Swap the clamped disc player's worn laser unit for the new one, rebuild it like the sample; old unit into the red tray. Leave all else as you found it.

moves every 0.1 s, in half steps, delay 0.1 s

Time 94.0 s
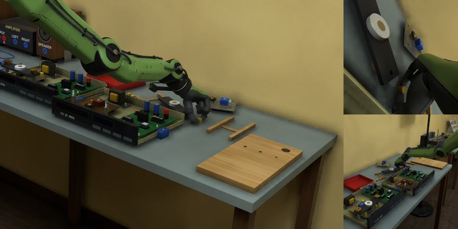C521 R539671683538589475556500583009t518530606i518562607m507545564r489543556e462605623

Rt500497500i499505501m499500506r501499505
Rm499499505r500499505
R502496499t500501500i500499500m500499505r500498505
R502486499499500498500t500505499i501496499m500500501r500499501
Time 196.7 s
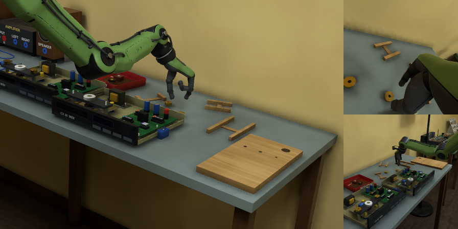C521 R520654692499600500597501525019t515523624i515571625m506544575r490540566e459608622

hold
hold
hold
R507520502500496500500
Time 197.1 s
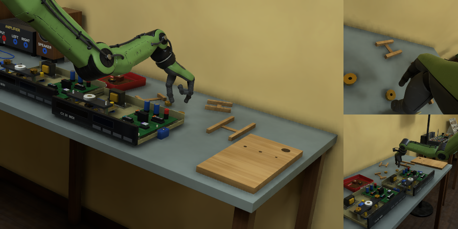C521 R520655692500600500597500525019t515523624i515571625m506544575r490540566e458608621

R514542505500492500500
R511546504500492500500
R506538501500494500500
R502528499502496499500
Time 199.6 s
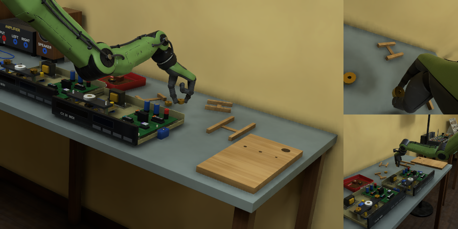C521 R521654692503600498595497531009t515529624i515563625m507544567r490540559e459608621

R436448470497504500500m500500497
R420472462498504501500m500500497r500501499
R413488460501502502500
R410496460501500504500
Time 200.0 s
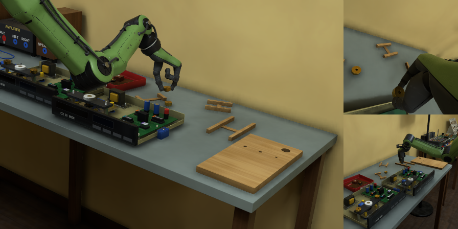C521 R504643684504600498596496529009t515529624i515563625m507544563r490542556e457614608

R410498460501498504500m500501499r500501499
R409498461501492504500
R407500459501488504500
R407500459501484504500
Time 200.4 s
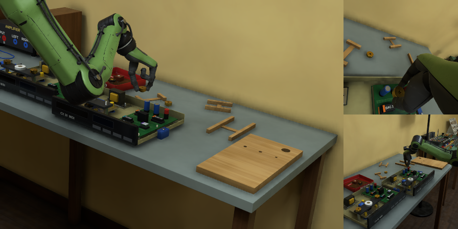C521 R487642676503600499594498533010t515529624i515563625m507545562r490543555e453618599

R411500461501482504500
R421502467501480504500
R434508472500480503500
R450512480500482503500
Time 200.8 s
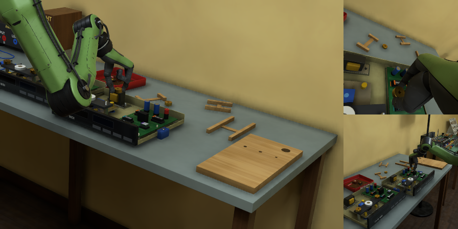C521 R468643666501600500588499547010t515529624i515563625m507545562r490543555e446622585

R465516486501486502500
R480520493501490502500
R492520499498492501500
R497514502
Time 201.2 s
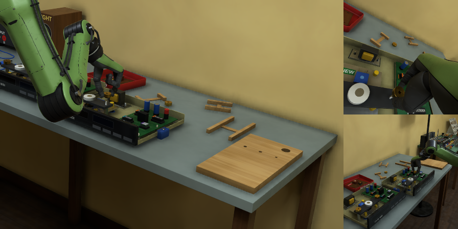C521 R463646664500600500584500554010t515529624i515563625m507545562r490543555e443623581

hold
hold
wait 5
R498506501500498500500
R498514501
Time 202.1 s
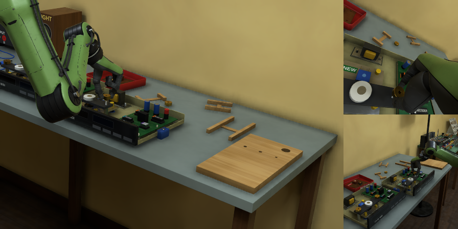C521 R463647665500600500583500555010t515529624i515563625m507545562r490543555e442623580

R500514500500498500500
R500512500502496499500
hold
hold
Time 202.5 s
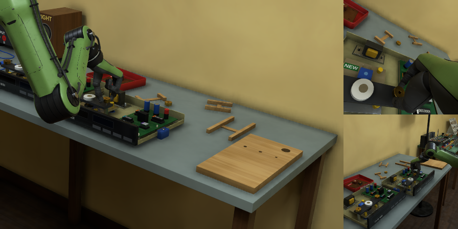C521 R463650665500600500582500557010t515529624i515563625m507545562r490543555e441623579

hold
Rt500509498i501492498
Rt501500500i500499500
Rt500498500i500501500
Ri500501500
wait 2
R506500491500506500500
R517500472500518500500
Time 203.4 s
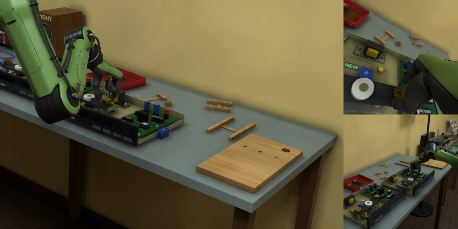C521 R463650665500600500582500557013t515527624i515565625m507545562r490543555e442623578

R525500474500522500500
R526498495500518500500i500501500m500499503r500499503
R513500518500502500500m500499506r500499505
R488500531499484498500i500502500m500499505r500499506
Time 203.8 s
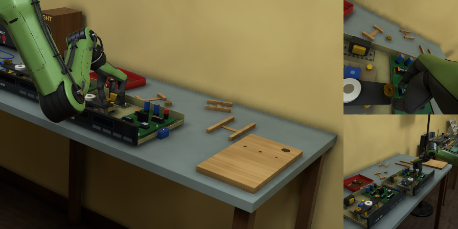C521 R468650662500600501589500546013t515527624i515565625m507544564r490542557e445621578

R473500537500476500500t501500500m500498504r500499506
R472498546500476500500m500499504r500499504
R468498534500476500500t509505500
R457500502502478499500t508509500
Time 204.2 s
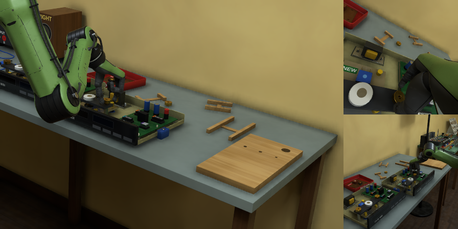C521 R463650669500600500580500560019t513521625i515567625m507542570r490541564e439625584

R469502471500492500500t503504500m499501502r500500501
R502498459500510500500t499500500
R522498459500522500500m500500502r500500502
R527502455498524501500t498499500m500500502
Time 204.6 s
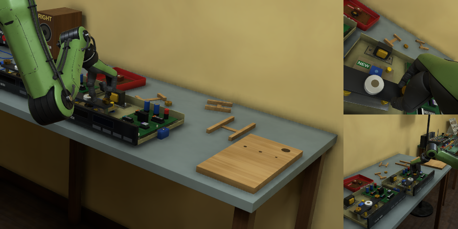C521 R460650664500600501579499561016t516527624i516573626m506543572r490541565e441623577

R531504467500524500500i499492499
R543500501500524500500i500491499m500501501
R531498529500512500500i500497500
R498500541500490500500i500499500
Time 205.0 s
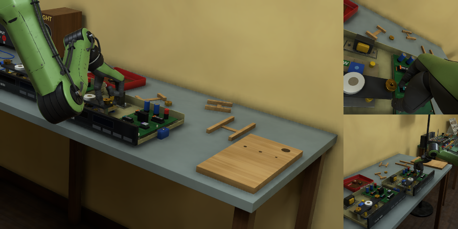C521 R466650660500600500588500548014t515526624i515567625m506543574r490541566e445621576

R477500542500476500500i500501500
R473498545502474499500t506502500
R470498530502476499500t508506500
R459500498500480500500t507509499
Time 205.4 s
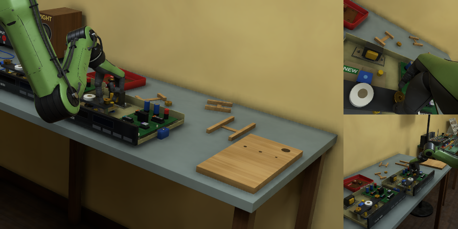C521 R464650668500600500581500558021t511520625i515567625m506544574r490541566e440624583

R469502471t502504500
R500500460500510500500t499500500
R523498458500522500500
R527502455498524501500
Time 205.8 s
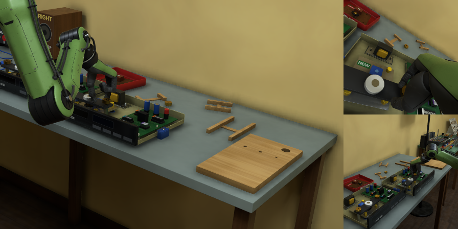C521 R460650664500600501579499561016t516527624i516573626m506544574r490541566e441623576

R532502466498524501500i499492499
R543500501500524500500i500491499
R533498531500512500500i500497500
R498500541500490500500i500500499
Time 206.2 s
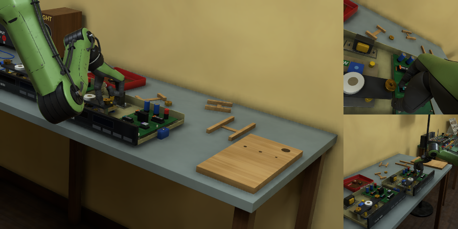C521 R467650661500600500588500547014t515526624i515566626m506544574r490541566e445621578

R475500541500476500500i500501500
R473498545502474499500
R471498531502476499500t508506500
R457500499500480500500t506509499
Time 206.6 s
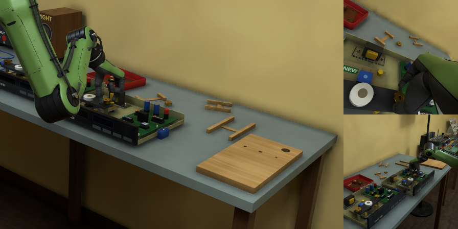C521 R464650668500600500581500558021t511520625i515567625m506544574r490541566e440624583

R467502469t502504499
R502500459500508500500t499500500
R525500459500522500500
R527502455498526501500
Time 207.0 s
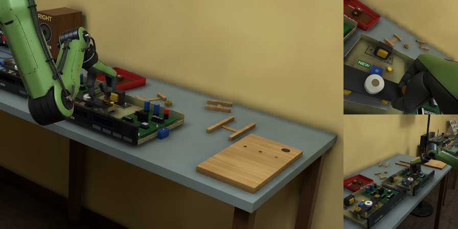C521 R460650664500600501579499562016t516527624i516573626m506544574r490541566e441623577

R531502467498524501500i499492499
R543498501500524500500i500491498
R531498529500512500500i500497499
R498500541500488500500i500501500
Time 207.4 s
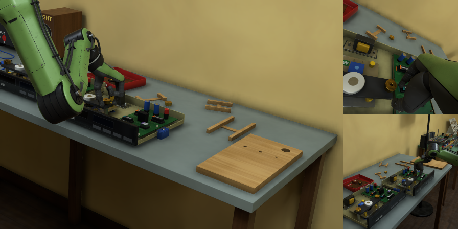C521 R466650660500600500588500548014t515526625i515567625m506544574r490541566e445621576

R477500542500476500500
R475498543502476499500
R470500530502478499500t508507499
R457500499500478500500t506509499
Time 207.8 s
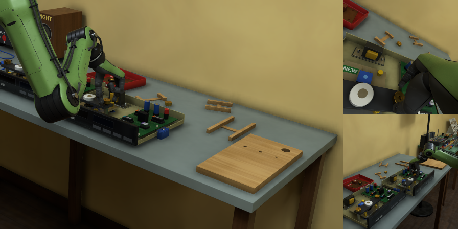C521 R464650668500600500581500558021t511519625i515567625m506544574r490541566e440624583

R469500471500490500500t502504499
R500500460500510500500t499500500
R522500459500522500500
R527502455498524501500i499497499
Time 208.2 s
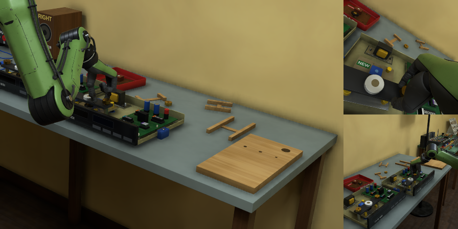C521 R460650664500600501579500561016t516527624i516573626m506544574r490541566e440623577

R532502469498524501500i499491499
R543500501500524500500i500490499
R533498528500512500500i500497500
R500500540500488500500i500501500
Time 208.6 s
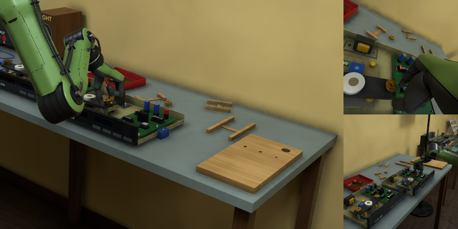C521 R466650660500600500588500548013t515527624i515567625m506544574r490541566e445621576

R477500542500476500500
R473498545502476499500i500501500
R468498531502478499500t509506500
R457500499500478500500t507509499
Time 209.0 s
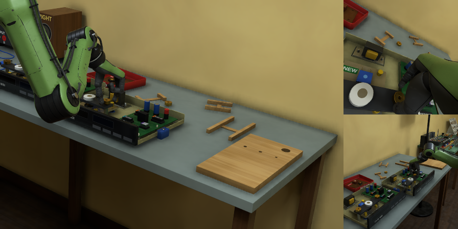C521 R464650668500600500581500558021t511519625i515567625m506544574r490541566e440624583

R469502471500490500500t502504500
R502500459500510500500t499500500
R523500458500522500500
R527502455498524501500
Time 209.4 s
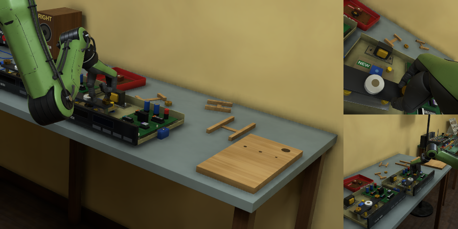C521 R460650664500600501579499561016t516527624i516573626m506544574r490541566e440623576

R531502467498524501500i499492499
R543500501500524500500i500491498
R531498529500512500500i500497499
R498500541500488500500i501500500
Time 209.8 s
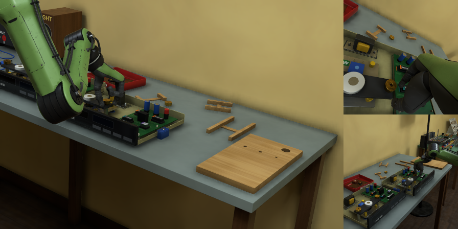C521 R467650661500600500588500547013t516526624i515566625m506544574r490541566e445621578

R477500542500476500500i500501501
R475498543500476500500
R483498540502482499500t508507500
R494500525502490499500t506509499
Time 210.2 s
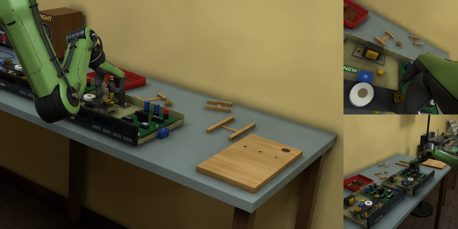C521 R464650668500600500581501558021t512520625i515567626m506544574r490541566e440624583

Rt502505500
Rt499500500
hold
hold
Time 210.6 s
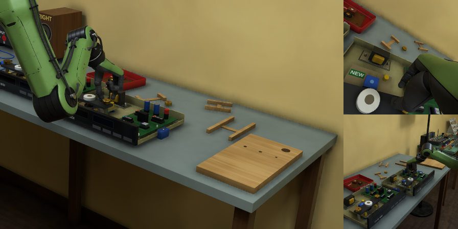C521 R463650671500600500579500562013t516527624i515567626m506544574r490541566e439625585

R476502485500492500500t499499500
R458502467500488500500
R482498459500500500500
R516498461500516500500
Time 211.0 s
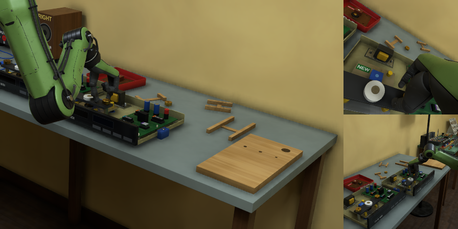C521 R458651667500600501576500566014t515526624i515567626m506544574r490541566e438625578

R527502463498524501500
R528504457497526502500
R537500480500524500500i500491498
R544498515500520500500
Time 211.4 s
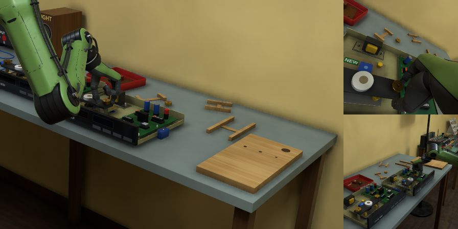C521 R463651660500600500584500554016t515526624i515571626m506544574r490541566e443621574

R517500540498500501500i500499500
R485500544500480500500i500501500
R474498542502474499500
R473498540502476499500t508505500
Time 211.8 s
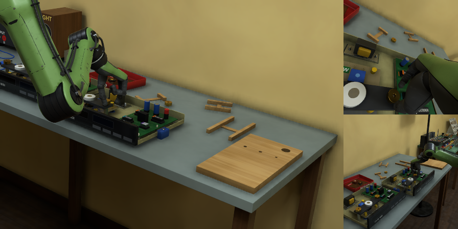C521 R465651666500600500583500555019t508521625i515567625m506544574r490541566e441624582

R465500516500478500500t509508499
R458502484500484500500t505508499
R483500463500500500500t500501500
R515498459500516500500t498499500
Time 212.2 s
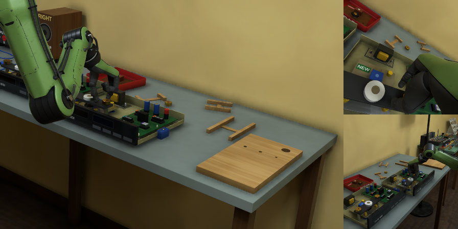C521 R459651668500600500575500566013t517527624i515567625m506544574r490541566e437625581

R527500460500524500500
R528502457498526501500
R537500480500524500500i499491499
R542498516500520500500
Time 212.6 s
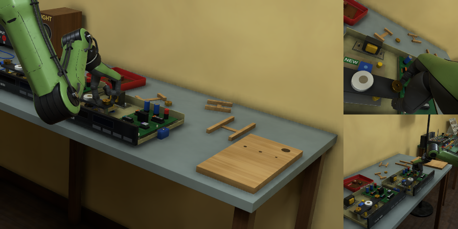C521 R464651659500600500585500552015t515526624i515569625m506544574r490541566e444620574

R517500537500500500500i500499500
R484500542500480500500
R472498543500474500500
R474498542500476500500t508504500
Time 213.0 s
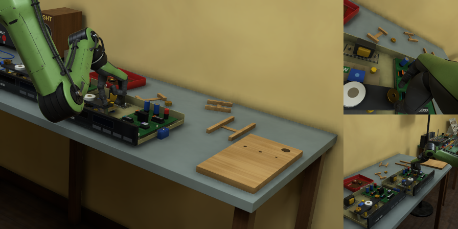C521 R466651665500600500585500553017t509523624i515567625m506544574r490541566e443623580

R465500516502478499500t509508500
R460502483500484500500
R483500463500500500500t500501500
R515498459500516500500t498499500
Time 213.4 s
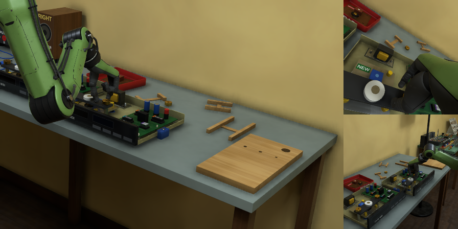C521 R459651668500600500575500566013t517527624i515567625m506544574r490541566e437625581

R526500458500524500500
R528504457498524501500
R537502483500524500500i499491499
R542498516500520500500i500495499
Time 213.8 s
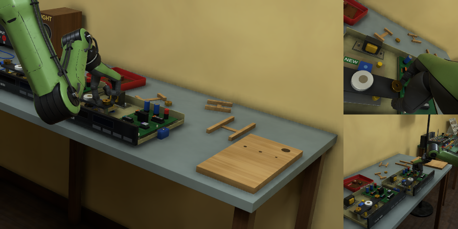C521 R464651659500600500585500553015t516526624i515569626m506544574r490541566e444621574

R516498538500502500500i500499500
R484500542500482500500
R474498542500474500500i500501500
R473498540502476499500t508504500
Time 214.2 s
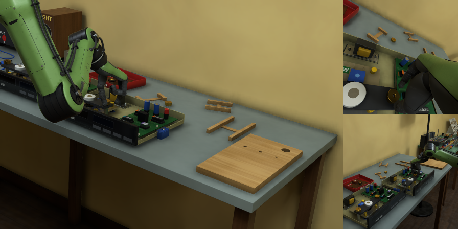C521 R465651666500600500584501555019t508521624i515567625m506544574r490541566e441624582

R463500517502478499500t509508500
R458502484500482500500t505507499
R483500463500500500500t500502500
R516498458500518500500t498499500
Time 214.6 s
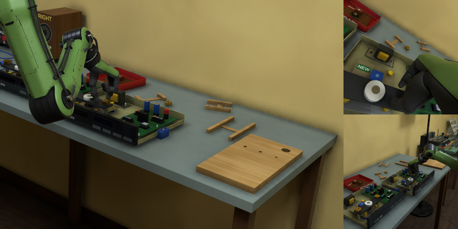C521 R458651668500600500575500566013t517527624i515567625m506544574r490541566e437625580

R527500460500524500500
R529504456497524500500
R539502479500524500500i499491499
R542498513500520500500
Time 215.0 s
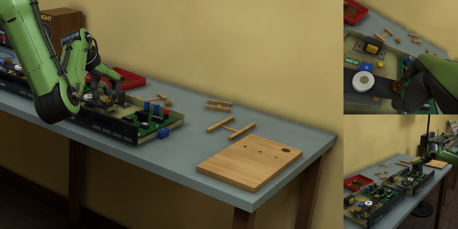C521 R463651660500600500584500554016t515526624i515571626m506544574r490541566e443621574

R516498538498502501500i500499500
R485500544498482501500
R474500542500474500500
R473498540502476499500t507505500
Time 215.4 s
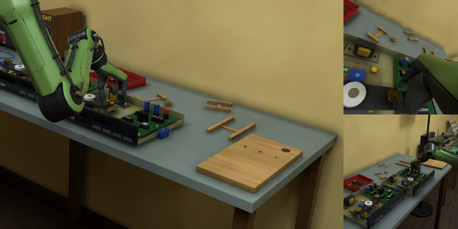C521 R465651666500600499584501555019t507521624i515567625m506544574r490541566e441624582

R463498517503478500500t511509500
R456500485502482499500t506509499
R483500463500498500500t501502500
R516498458500516500500t498499500
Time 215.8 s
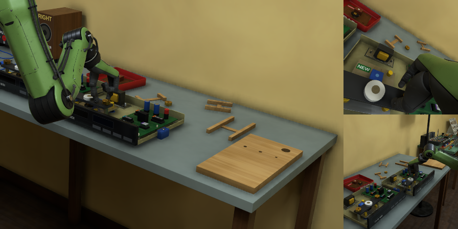C521 R458651668500600500575500566013t517528624i515567625m506544574r490541566e437625580

R527500460500524500500
R528504457498526501500
R537502480500524500500i499491499
R544498515500520500500
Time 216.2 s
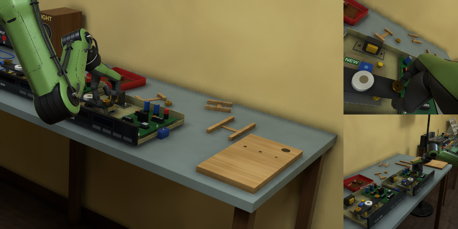C521 R463651660500600500584500554016t515527624i515571626m506544574r490541566e443621574

R516498538500502500500i500499500
R484500542498482501500
R472500543500474500500
R474498542502476499500t507504500
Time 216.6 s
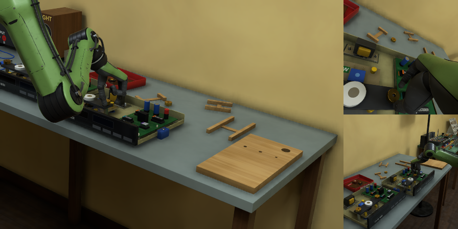C521 R465651666499600499584501555019t508522624i515567626m506544574r490541566e441624582

R463498517502478499500t511508500
R458500484500482500500t506509499
R483500463500500500500t501502500
R515498459500516500500t498499500
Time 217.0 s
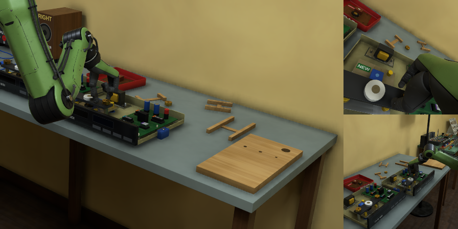C521 R458651667500600500575500566012t518528624i515567626m506544574r490541566e438625578

R527500460500522500500
R527504455498524501500
R526502471500520500500i499491498
R525498497500514500500i500494499
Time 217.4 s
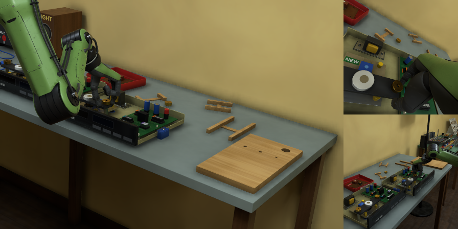C521 R463651660500600500584500555016t515526625i515571626m506544574r490541566e443621573

R516498511500508500500i500499500
R506500511
Ri500501500
R500498497
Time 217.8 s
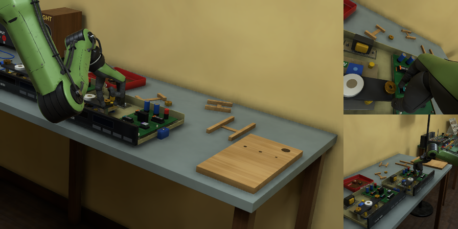C521 R466651660500600500587500549014t515526625i515567625m506544574r490541566e444621575

hold
hold
R513500510500504500500
R520498517500506500500
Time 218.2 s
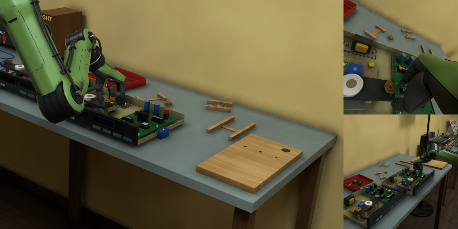C521 R466651660500600500587500549014t515526625i515567625m506544574r490541566e444621575

R502498526500494500500
R478500534500480500500
R469500543500474500500
R471498544500476500500t507503500
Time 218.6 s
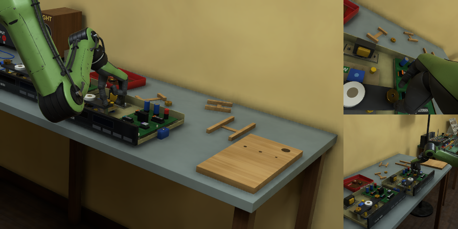C521 R465651666500600499583501555019t508522625i515567625m506544574r490541566e441624582

R462498519502478499500t510508499
R460500483500484500500t505508499
R484500462501500502500t500502500
R515498459501516502500t499499500
